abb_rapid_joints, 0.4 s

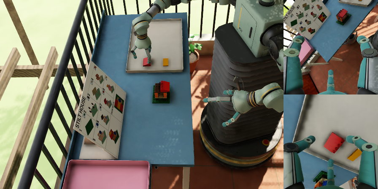R joints 79 39 -87 78 -129 101 23, 573 -275 57, 0 0 -100, -96 27 0, 92, tips 0 -54 147, 47 27 146, -47 27 146. L joints -10 67 43 128 -108 95 -132, 386 366 279, 57 -51 -64, -68 -73 -2, 142, tips 0 82 147, 71 -41 147, -71 -41 147. Torso joints 301. Base. Camera 805 1111 1332, -9 -65 -76, -97 23 -9
T_ROB_R: MoveAbsJ [78.8,39.4,-87.2,77.9,-128.9,100.8,23.0], vmax, fine, tool0;
T_ROB_R: g_MoveTo 91.9;
T_ROB_R: Set_thumb [0.0,-54.1,146.5];
T_ROB_R: Set_index [46.8,26.8,146.2];
T_ROB_R: Set_middle [-46.8,26.7,146.3];
T_ROB_L: MoveAbsJ [-10.0,66.9,42.6,128.4,-107.6,94.7,-131.5], vmax, fine, tool0;
T_ROB_L: g_MoveTo 142.1;
T_ROB_L: Set_thumb [0.0,82.0,146.6];
T_ROB_L: Set_index [71.1,-41.0,146.5];
T_ROB_L: Set_middle [-71.1,-41.0,146.5];
Set_torso [301.3];
Set_base [0.0,0.0,0.0];

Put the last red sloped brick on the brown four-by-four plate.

T_ROB_R: MoveAbsJ [75.8,38.3,-87.0,75.3,-129.2,97.7,23.0], vmax, fine, tool0;
T_ROB_R: g_MoveTo 92.3;
T_ROB_R: Set_thumb [0.0,-54.2,146.5];
T_ROB_R: Set_index [47.2,26.9,146.2];
T_ROB_R: Set_middle [-47.1,26.8,146.3];
